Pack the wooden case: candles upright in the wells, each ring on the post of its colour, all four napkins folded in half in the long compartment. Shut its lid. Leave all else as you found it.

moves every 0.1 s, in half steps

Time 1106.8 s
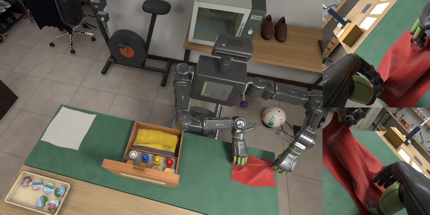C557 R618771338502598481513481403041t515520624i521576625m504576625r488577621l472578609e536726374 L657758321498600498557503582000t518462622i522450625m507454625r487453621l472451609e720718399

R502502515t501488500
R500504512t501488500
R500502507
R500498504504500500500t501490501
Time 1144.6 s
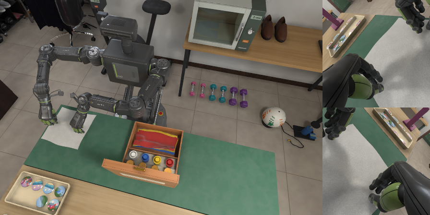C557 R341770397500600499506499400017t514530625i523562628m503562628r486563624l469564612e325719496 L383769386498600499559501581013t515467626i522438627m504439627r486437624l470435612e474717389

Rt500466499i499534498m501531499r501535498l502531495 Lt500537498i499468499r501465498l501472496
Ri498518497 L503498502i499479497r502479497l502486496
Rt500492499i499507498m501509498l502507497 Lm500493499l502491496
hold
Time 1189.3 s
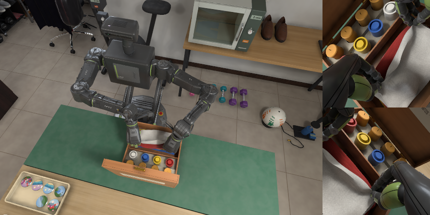C557 R475761359503599511513511401000t514541623i517554626m504554625r487548622l472550610e398708408 L518759355509590543552459575000t513456622i523447626m504446626r488452622l472451609e573716412

Rt501491501i502508500m500509500r500514501l500515500 L499496502t502512502i499491499m500492499r500485500l501488500
Rt500488502i502509500m500509500r501509499 Lt502515502i499490499m500492499l500489500
Rt500488502i501509500r500507499l500506500 L497494501t501515503i499491500m500493501r500493500l501495499
R499496502t500495501i501503500m500502500r500505499l501503500 L497492498t500506501i499496500m500497500l500495500
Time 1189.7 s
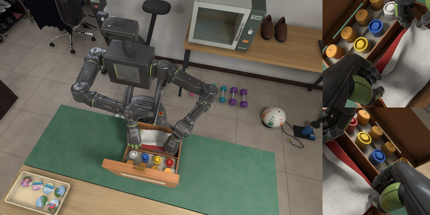C557 R475761359503599511513511401017t515531624i521563625m504563625r488560621l472564610e398708408 L518759355509590543552459575017t515469624i521437625m504437625r488438622l472437609e573716412

R497494501 L496490495t500501500l500497500
R497490498 L498488492497500501500i500501500
R498486496 L496484491t500499500
R499482495497500501500 L496480488495500501500
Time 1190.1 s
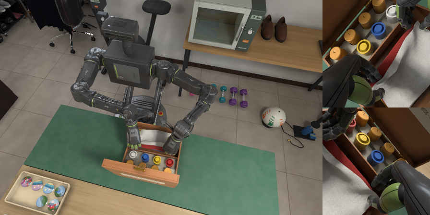C557 R475760358503599511513511401019t515530624i521563625m504563625r488564621l473566610e399708408 L518757353508591542552461575019t515470624i521436625m504436625r488436622l472434609e572715410

R497480493 L497478486492500502500
R495476492495500501500 L497478486487500502500
R497472493495500501500 L497474489486500503500
R498466499495500501500 L500466496485500502500
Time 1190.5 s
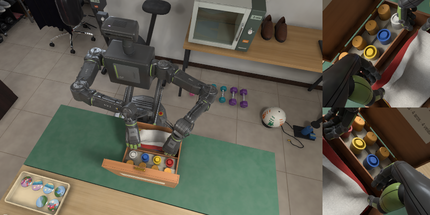C557 R475755356502600508513508401019t515530624i521563625m504563625r488564621l473566610e399705409 L517752349506594534553468578019t515470624i521437625m504436625r488436622l472434609e572714410

R500460504495500501500 L503460499482500503500
R499454509493500500500 L502454504481500505500
R499452509493500500500 L504450505481500505500
R500450507495500501500 L505450503481500505500
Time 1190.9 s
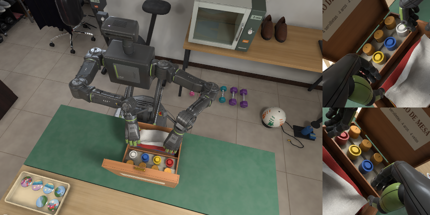C557 R475746357501600503513503401019t515530624i521563625m504563625r488564621l473566610e399701410 L518743349504598521554480582019t515470624i521437625m504436625r488436622l472434609e575713414

R500456507496500502500e508472507 L503456502484500504500
R500464507e506478506 L503466502486500503500
R500476507497500501500e504486505 L501476503490500501500
R500488504 L498486503
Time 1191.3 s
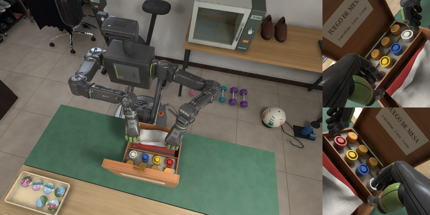C557 R475739358500600501513501401019t515530624i521563625m504563625r488564621l473566610e399696411 L519736348501599511554490583019t515470624i521437625m504436625r488436622l472434609e576713417

hold
hold
hold
R498496503
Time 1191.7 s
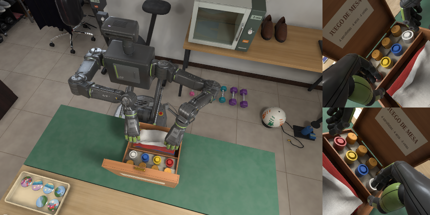C557 R475739358500600501513501401019t515530624i521563625m504563625r488564621l473566610e399696411 L518736348502599511554490583019t515470624i521437625m504436625r488436622l472434609e576713417

R498492503e503494499 L499492502e504490505
R499482502e503484499 L499482502e504480505
R499472502e503474499 L499470502499500502500e502472504
R498462503e503464499 L499462502e502464504
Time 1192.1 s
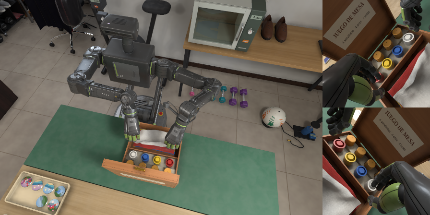C557 R475734358500600501513501401019t515530624i521563625m504563625r488564621l473566610e399693411 L518732348501599510554491583019t515470624i521437625m504436625r488436622l472434609e577709417

R498452503e502456501 L501452503e502456501
R499444502e503452502 L498444503e498454499
R499446502e504454500 L498446503e498456499
R498450503e504456500 L498450503e498456499
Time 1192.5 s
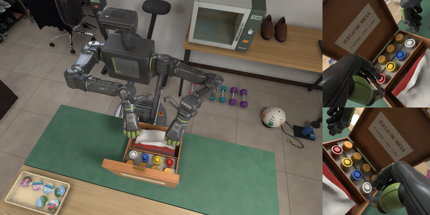C557 R475723358500600501513501401019t515530624i521563625m504563625r488564621l473566610e399683411 L519721348501599510554491583019t515470624i521437625m504436625r488436622l472434609e576699417

R499456502e503460499 L499456502e500460500
R499458502e503460499 L499458502e500460500
R499456502e503458499 L499456502e500458500
R498456503e503456499 L498454503e502456501
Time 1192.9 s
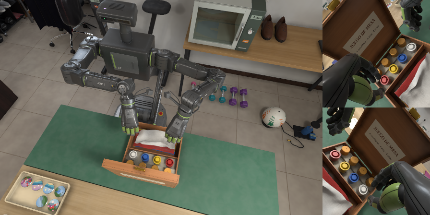C557 R475714358500600501513501401019t515530624i521563625m504563625r488564621l473566610e399673411 L519711348501599510554491583019t515470624i521437625m504436625r488436622l472434609e576690417

R498450503e503454499 L498450503e500454500
R498452503e503456499 L498452503e500454500
R498450503e504454500 L498450503e500454500
R498454503e504456500 L498454503e500458500
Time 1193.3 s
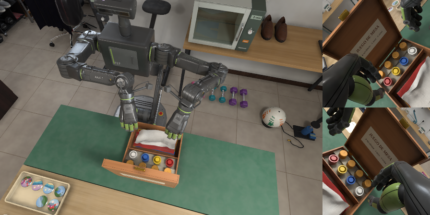C557 R475704358500600501513501401019t515530624i521563625m504563625r488564621l473566610e399663411 L519701348501599510554491583019t515470624i521437625m504436625r488436622l472434609e576680417

R499456502e503460499 L499456502e500460500
R499456502e503460499 L499456502e500458500
R498458503e503458499 L498456503e500458500
R498454503e503456499 L498454503e500456500
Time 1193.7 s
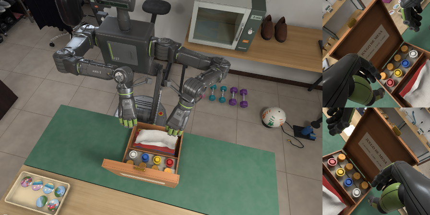C557 R475695358500600501513501401019t515530624i521563625m504563625r488564621l473566610e399654411 L518692348501599510554491583019t515470624i521437625m504436625r488436622l472434609e576671417

R498456503e503458499 L498456503e502456501
R498464503e504462498 L498464503e502458504
R498476503e504474498 L498476503e502470504
Re503486499 L501486503
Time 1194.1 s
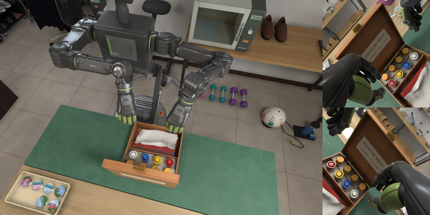C557 R475689358500600500513501401019t515530624i521563625m504563625r488564621l473566610e399646411 L518686348501599510554491584019t515470624i521437625m504436625r488436622l472434609e577662418

hold
hold
hold
hold
R482496506 L489488491498496503500t500503500i500497500m500498500r500497500l500497500
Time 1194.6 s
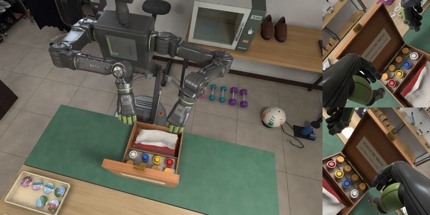C557 R475689358500600501513501401019t515530624i521563625m504563625r488564621l473566610e399646411 L519686348501599510554491584019t515470624i521437625m504436625r488436622l472434609e577662418

R466500510 L482480480498492508500t500515500i500485500m500486500r500487500l500485500
R448502513 L473472467497488512500t500517500i500483500m500485500l500485500
R437504515 L468468460495486516500m500487500r500489500l500487499
R433504518 L468466457494484517500r500492500
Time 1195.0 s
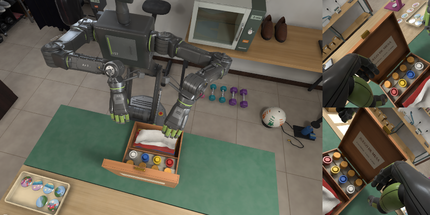C557 R465690360500600500513500401019t515530624i521563625m504563625r488564621l473566610e389646412 L514681341491599508548497588049t515485625i521421625m504422625r487424622l472419609e574661413

R435504519 L469466458496484518500i500498500l500497500
R436504517e440504517 L469468458497484517500
R434504516e441504520 L466470456495484516500
R434504516e442504523 L461476453494486513500
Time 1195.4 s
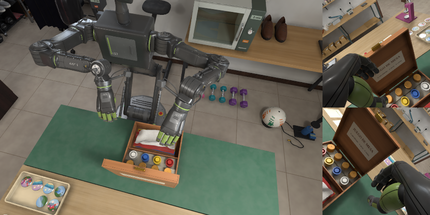C557 R451691363500600500513500401019t515530624i521563625m504563625r488564621l473566610e375647416 L506675331478598503537505593053t515487624i521419625m504419625r487418622l472416609e569659408

R434506516501498498500 L457484451495488511500
R436512517 L456490450495490511500
R439518516500500500500 L456490452495490511500
R441524516 L458488453497490510500
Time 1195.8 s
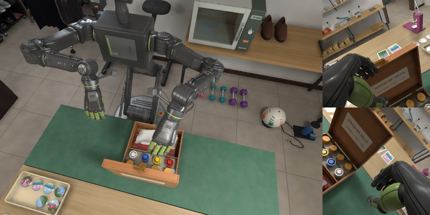C557 R437694366501600500514500401019t515530624i521563625m504563625r488564621l473566610e362650421 L497673319470595499529510595054t515487624i521419625m504419625r487418622l472416609e561658400

R441526516 L457488451497490510500e458488470
R441528516 L459492447497492510500
R441528516 L464496448498494508500
R447524514 L474502451
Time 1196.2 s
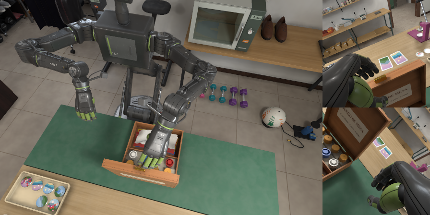C557 R425701368500600500514500401019t515530624i521563625m504563625r488564621l473566610e352655428 L488671308464593496523513597054t515487624i521419625m504419625r487418622l472416609e551656393

R455520512e470512526 L482504456
R466514510e478506521 L487504467
R476510509e483506516 L491502476
R487504506 L496498488
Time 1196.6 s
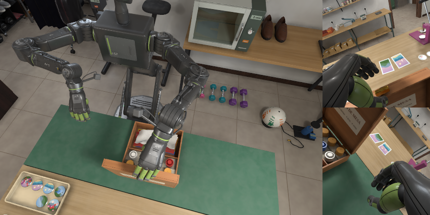C557 R417705370500600500514500401019t515530624i521563625m504563625r488564621l473566610e346657433 L485673299464593496522513597054t515487624i521419625m504419625r487418622l472416609e543656389

hold
hold
hold
hold
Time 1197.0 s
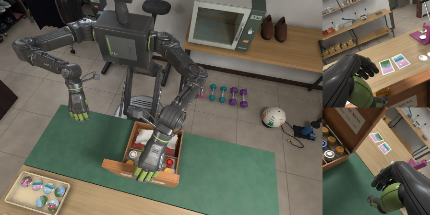C557 R417705370500600500514500401019t515530624i521563625m504563625r488564621l473566610e346658433 L485673299464593495522514597054t515487624i521419625m504419625r487418622l472416609e542656389

hold
L500496504
R501498503
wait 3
L500504504
L499514506
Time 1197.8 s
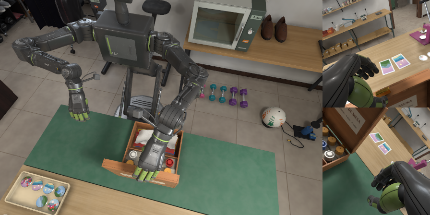C557 R417705370500600500514500401019t515530624i521563625m504563625r488564621l473566610e346657433 L485673299463593495522514597054t515487624i521419625m504419625r487418622l472416609e543656389

L499522506
L500526504
L501530505
L499530506
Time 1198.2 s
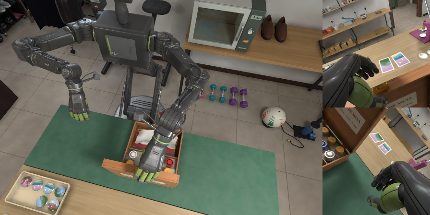C557 R417705370500600500514500401019t515530624i521563625m504563625r488564621l473566610e346658433 L486679299463593495522514597054t515487624i521419625m504419625r487418622l472416609e545659389

L499526506
L499524506
L500518504
L500512504
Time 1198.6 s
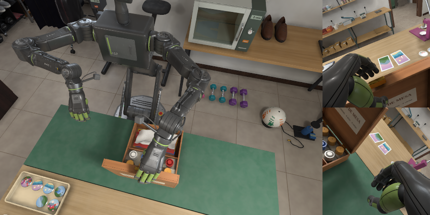C557 R417705370500600500514500401019t515530624i521563625m504563625r488564621l473566610e346658433 L486685300464593495522514597054t515487624i521419625m504419625r487418622l472416609e547662390

L499504509
L501498514497500501500
L503496518495500501500
L505496519
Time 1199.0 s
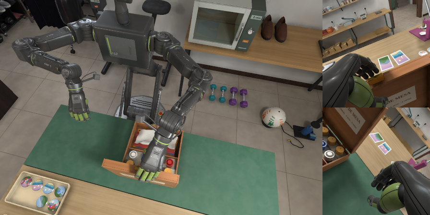C557 R417705370500600500514500401019t515530624i521563625m504563625r488564621l473566610e346658433 L486686302463593493522516596054t515487624i521419625m504419625r487418622l472416609e550663391

L505496522496500502500
L503496525496500502500r500500499
L505496526495500501500e522498514
L505498526495500501500e525498517
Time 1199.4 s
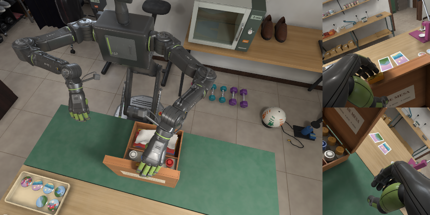C557 R417705370500600500514500401019t515530624i521563625m504563625r488564621l473566610e346658433 L487685306462592490522519596054t515488624i521419625m504418625r487418621l472416609e555664395

L505498526496500502500m500500501
L503498525496500502500
L503500523496500502500
L501498522m500502500
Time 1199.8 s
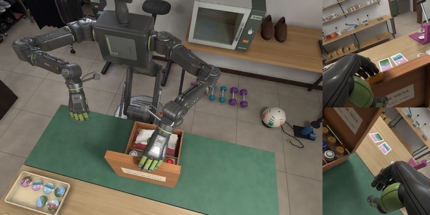C557 R417705370500600500514500401019t515530624i521563625m504563625r488564621l473566610e346657433 L488685311460591487521523595055t515488624i521419625m504417626r487418621l472416609e560664398

L501498514497500501500
hold
Lm499502499
hold
hold
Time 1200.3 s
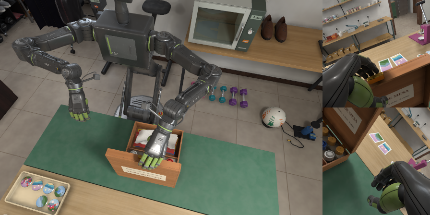C557 R417705370500600500514500401019t515530624i521563625m504563625r488564621l473566610e346657433 L488686312460591486521524595054t515488624i521419625m503419625r487418621l472416609e561665400

L497496493503500499500
L494496482505500499500
L491496476507500497500m501500500
L490496470507500497500m501499500
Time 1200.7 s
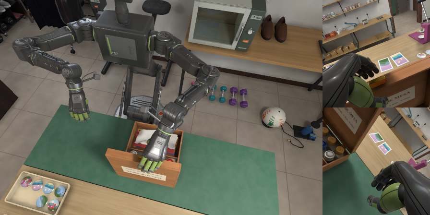C557 R417705370500600500514500401019t515530624i521563625m504563625r488564621l473566610e346657433 L488685309461591489521520595053t515488624i521419625m503420625r487418621l472416609e558664397

L490496470507500497500
L491498473505500496500
L493498477504500498500
L494496482504500498500
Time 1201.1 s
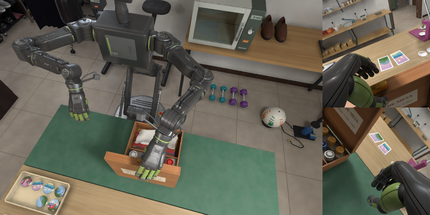C557 R417705370500600500514500401019t515530624i521563625m504563625r488564621l473566610e346657433 L486686302463593494522516596054t515488624i521419625m504419625r487418621l472416609e550663392

L496490488
L495480492
L498466496500498500500
L498456499
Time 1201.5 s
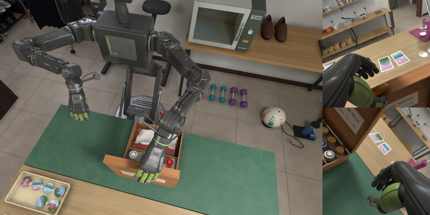C557 R417705370500600500514500401019t515530624i521563625m504563625r488564621l473566610e346657433 L486682299463593495522514597054t515488624i521419625m504419625r487418621l472416609e546661390

L497452501500500500500
L500456504
L508464529502502497500e512478512
L518474555503504495500
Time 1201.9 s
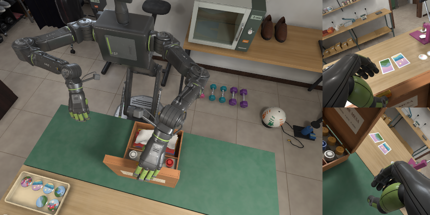C557 R417705370500600500514500401019t515530624i521563625m504563625r488564621l473566610e346657433 L486674301464593496522513597054t515488624i521419625m504419625r487418621l472416609e546657390

L527492570505504491500
L533506574507506488500
L534516572508508486500
L533520569509510485500
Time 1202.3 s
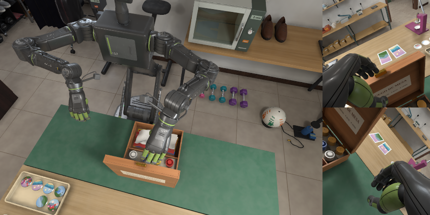C557 R417705370500600500514500401019t515530624i521563625m504563625r488564621l473566610e346658433 L493674316471596501527507596054t515488624i521419625m504419625r487418621l472416609e557657397

L529530564508508486500
L525538559507506488500
L523550554506506490500
L521556550507504492500e536514533
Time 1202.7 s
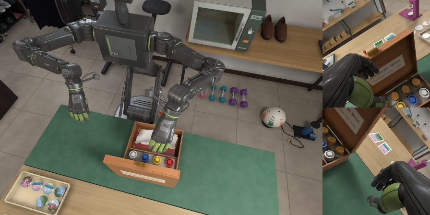C557 R417705370500600500514500401019t515530624i521563625m504563625r488564621l473566610e346658433 L499683329480598507532500595054t515488624i521419625m504419625r487418621l472416609e565660403

L519562549506504494500
L519558549504504493500
L519560549504504493500
L519560549504504493500
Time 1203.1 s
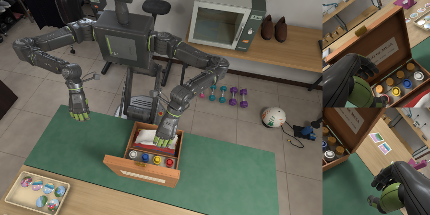C557 R417705370500600500514500401019t515530624i521563625m504563625r488564621l473566610e346658433 L504697339485598511535495594054t515488624i521419625m504419625r487418621l472416609e572664411

L519560549504504493500
L519560549505504491500
L518560548504504493500
L516562547504504493500
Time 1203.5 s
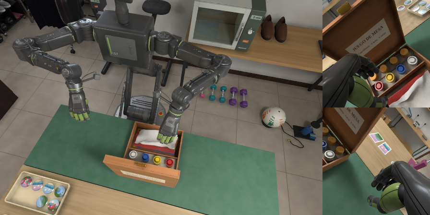C557 R417705370500600500514500401019t515530624i521563625m504563625r488564621l473566610e346658433 L509710350491599514537490592054t515488624i521419625m504419625r487418621l472416609e578667418

L512566542
L508568537
L507572535
L505572534
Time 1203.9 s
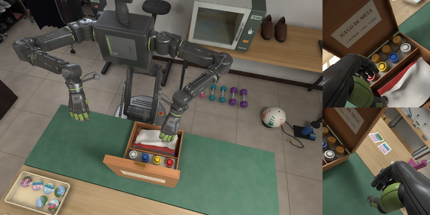C557 R417705370500600500514500401019t515530624i521563625m504563625r488564621l473566610e346658433 L511726358493599516538488592054t515488624i521419625m504419625r487418621l472416609e581670425

L504570533
L505568531
L503564523
L501558517
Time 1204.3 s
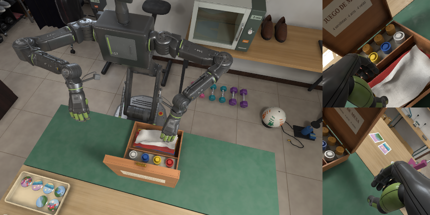C557 R417705370500600500514500401019t515530624i521563625m504563625r488564621l473566610e346658433 L512741364493598516538488592054t515488624i521419625m504419625r487418621l472416609e582672427

L499550509
L500544504
L499536502
L499526502
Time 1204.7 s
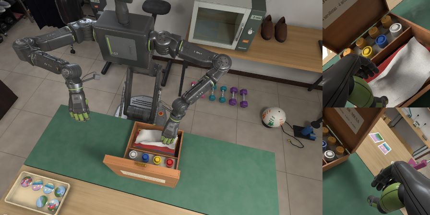C557 R417705370500600500514500401019t515530624i521563625m504563625r488564621l473566610e346658433 L513751365493598516538488592054t515488624i521419625m504419625r487418621l472416609e581674426

L498514503
hold
hold
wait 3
L500496500
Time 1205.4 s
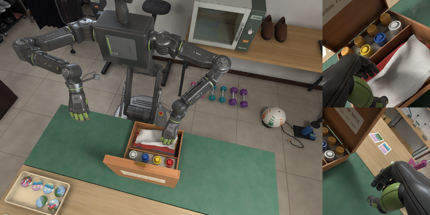C557 R417705370500600500514500401019t515530624i521563625m504563625r488564621l473566610e346658433 L513753365493598516538488592054t515488624i521419625m504419625r487418621l472416609e581675425

hold
hold
hold
L495510504
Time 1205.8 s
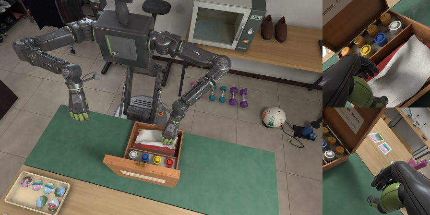C557 R417705370500600500514500401019t515530624i521563625m504563625r488564621l473566610e346658433 L513753365493598516538488592054t515488624i521419625m504419625r487418621l472416609e581675425

L491524506501502498500e493500484
L493530508
L496526502
L500528504
